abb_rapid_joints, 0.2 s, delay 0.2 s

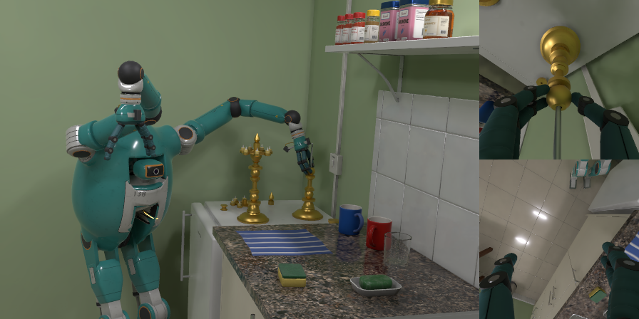R joints 132 5 95 70 74 114 39, 510 -321 367, 0 0 -100, 0 100 0, 126, tips 0 -75 146, 12 74 147, -12 74 147. L joints 58 120 -56 90 -68 59 100, 420 641 209, 39 13 -91, -32 95 0, 32, tips 0 26 145, 12 -22 146, -12 -23 147. Torso joints 463. Base. Camera 1890 -1204 633, -71 69 -17, 69 72 4
T_ROB_R: MoveAbsJ [132.4,4.6,95.5,69.8,73.6,114.4,38.6], vmax, fine, tool0;
T_ROB_R: g_MoveTo 126.1;
T_ROB_R: Set_thumb [0.0,-74.9,145.6];
T_ROB_R: Set_index [11.5,73.6,146.7];
T_ROB_R: Set_middle [-11.5,73.7,146.7];
T_ROB_L: MoveAbsJ [58.3,119.8,-56.3,89.6,-68.4,59.0,100.1], vmax, fine, tool0;
T_ROB_L: g_MoveTo 31.9;
T_ROB_L: Set_thumb [0.0,26.3,145.4];
T_ROB_L: Set_index [11.5,-22.2,146.2];
T_ROB_L: Set_middle [-11.5,-23.2,146.7];
Set_torso [463.4];
Set_base [0.0,0.0,0.0];

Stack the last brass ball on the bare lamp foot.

T_ROB_L: MoveAbsJ [58.2,119.7,-56.3,89.6,-68.5,58.9,100.1], vmax, fine, tool0;
T_ROB_L: g_MoveTo 43.8;
T_ROB_L: Set_thumb [0.0,34.1,145.5];
T_ROB_L: Set_index [11.5,-30.4,146.3];
T_ROB_L: Set_middle [-11.5,-31.4,146.8];
Set_base [-0.1,0.0,0.0];
